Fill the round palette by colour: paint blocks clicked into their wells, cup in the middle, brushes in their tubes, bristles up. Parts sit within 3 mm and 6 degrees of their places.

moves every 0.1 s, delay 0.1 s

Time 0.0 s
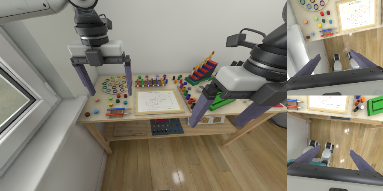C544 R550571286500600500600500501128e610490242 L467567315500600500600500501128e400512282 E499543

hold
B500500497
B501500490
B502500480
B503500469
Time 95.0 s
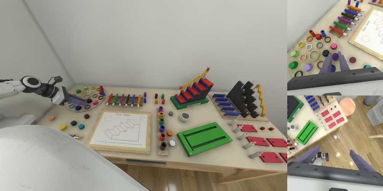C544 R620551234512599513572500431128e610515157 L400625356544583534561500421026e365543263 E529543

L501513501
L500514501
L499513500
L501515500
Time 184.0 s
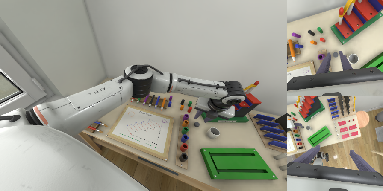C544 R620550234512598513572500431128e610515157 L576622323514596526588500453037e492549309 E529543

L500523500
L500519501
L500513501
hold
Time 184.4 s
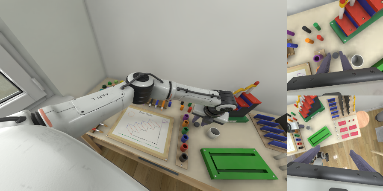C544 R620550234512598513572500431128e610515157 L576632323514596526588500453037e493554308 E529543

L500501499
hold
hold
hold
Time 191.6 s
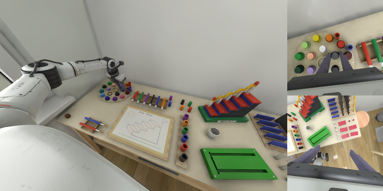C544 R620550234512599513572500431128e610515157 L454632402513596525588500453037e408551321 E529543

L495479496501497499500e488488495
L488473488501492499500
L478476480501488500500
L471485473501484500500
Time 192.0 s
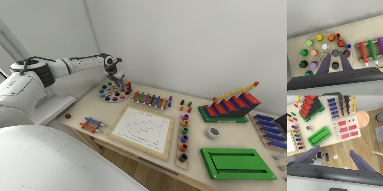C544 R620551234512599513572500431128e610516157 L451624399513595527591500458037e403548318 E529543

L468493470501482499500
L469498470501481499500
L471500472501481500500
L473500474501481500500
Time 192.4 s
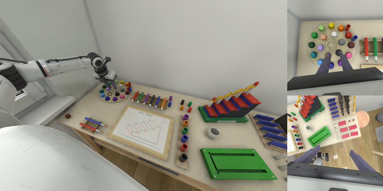C544 R620551234512599513572500431128e610516157 L438620387506595532599500483037e388545307 E529543

L475500476501481500500
L475501476501481500500
L476501477501481500500
L476500477501481500500
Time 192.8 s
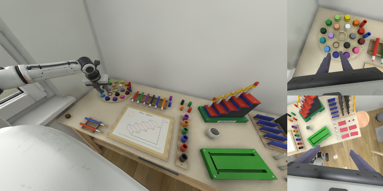C544 R620551234512599513572500431128e610516157 L426620376496594535599500512037e379544297 E529543

L476500477501482500500
L476500477501482501500
L476500477501481501500
L476500477501481501500e492500485
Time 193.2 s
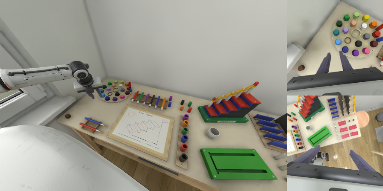C544 R620551234512599513572500431128e610516157 L416620365485593534592500540037e374543289 E529543

L476500477501481501500e492501485
L475500476501481501500e492500484
L473500475501481502500e491499482
L472500474501481502500e492499482
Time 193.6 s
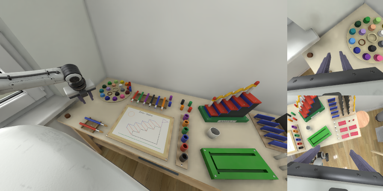C544 R620550234512599513572500431128e610515157 L405619355475592530576499565037e370542282 E529543

L471500472501481501500e491499478
L469501469501482501500
L469504470500483502500
L472509473500486502500
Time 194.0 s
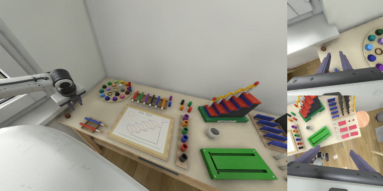C544 R620551234512599513572500431128e610515157 L392619342465591524554499584037e366542271 E529543

L480512482500490501500
L490511490500494500500
L497508497
hold
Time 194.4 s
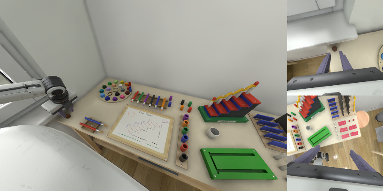C544 R620551234512598513572500431128e610516157 L383624334460590518540499592037e365540265 E529543

hold
hold
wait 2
L494506503
L487513506500500501500
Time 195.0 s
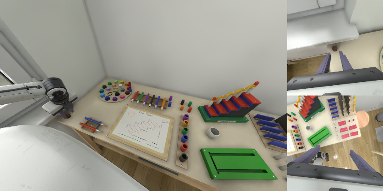C544 R620551234512599513572500431128e610515157 L382624334460590518540500592037e365540266 E529543

L483517508
L482517508
L486512506
L491508504
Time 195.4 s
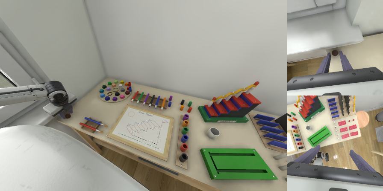C544 R620551234512599513572500431128e610515157 L376631337459590517540500592037e365540267 E529543

L496504502500500500500
hold
L500500500
hold
hold
L500500500500500500463
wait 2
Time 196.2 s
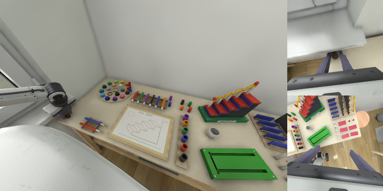C544 R620551234512599513572500431128e610515157 L373633338459590517540500592037e366540268 E529543

hold
hold
hold
L503497499e499503497
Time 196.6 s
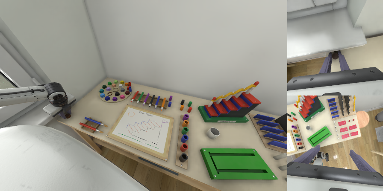C544 R620551234512599513572500431128e610515157 L373633338459590517540500592026e366540268 E529543

L508492497
L515484493500502500500
L521474491500506500500
L523470497500511500500
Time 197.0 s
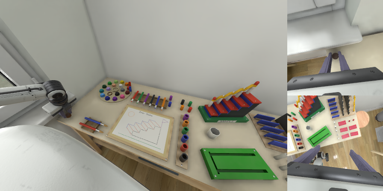C544 R620550234512599513572500431128e610515157 L378628336460590519542500591026e365540266 E529543

L523471510499515500500
L523478521499517500500
L524490529500518500500
L524498531500519500500
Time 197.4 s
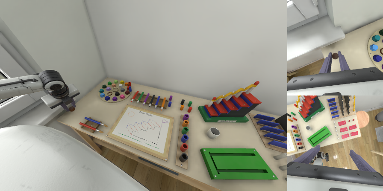C544 R620550234512599513572500431128e610515157 L389616341465590527562500578026e365540266 E529543

L524500530500519500500
L524500529501518500500
L523500528501518499500
L523499528500518499500
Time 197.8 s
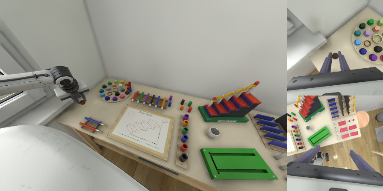C544 R620550234512598513572500431128e610515157 L399617355474590536582501558026e367541275 E529543

L523499528500518500500
L523500528501519500500
L523500528501519500500
L523500528500518500500
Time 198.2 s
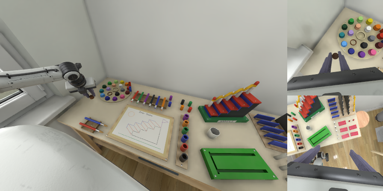C544 R620550234512598513572500431128e610515157 L410616367486590541595500532026e370542283 E529543

L524500530500518500500
L526502532501518500500
L529504535501518500500
L527509533500516500500e517503526
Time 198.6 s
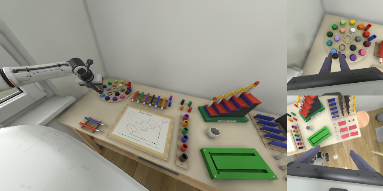C544 R620550234512598513572500431128e610515157 L421617381497590544600501505026e375544292 E529543

L522515527500513500500e516502522
L514516518501509500500e511502514
L506514508501505500500
L502508501
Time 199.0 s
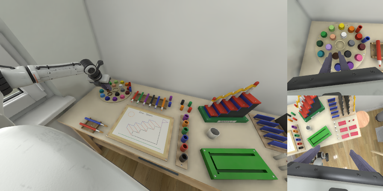C544 R620551234512598513572500431128e610516157 L429624391505590543599501487026e383545302 E529543

L500504499500501500500
hold
hold
hold
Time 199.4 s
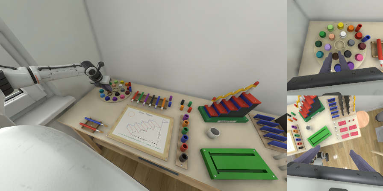C544 R620551234512599513572500431128e610516157 L429625391506590544599500486026e383546303 E529543

hold
L499506500
L499513500
L499515500500500499500
L500514500
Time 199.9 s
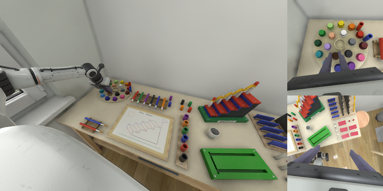C544 R620551234512599513572500431128e610515157 L429629391506590543599500486026e384546303 E529543

L500518499
L500522499
L500525498
L499523498
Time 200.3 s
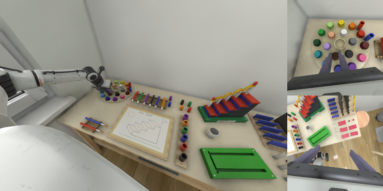C544 R620551234512598513572501431128e610516158 L429632393507588546599500486026e384548305 E529543

L499512498
L499501498
L499499499
L500498499
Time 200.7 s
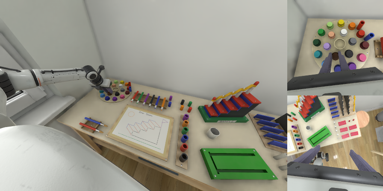C544 R620551234512599513572500431128e610516157 L429631391507590544599500486026e384547303 E529543

hold
hold
L500501500
L500503499
hold
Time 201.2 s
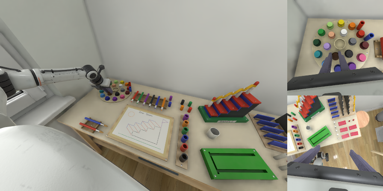C544 R620551234512599513572500431128e610515157 L429631392507590544599500486026e384547303 E529543

hold
hold
L499501499499500500511
hold
hold
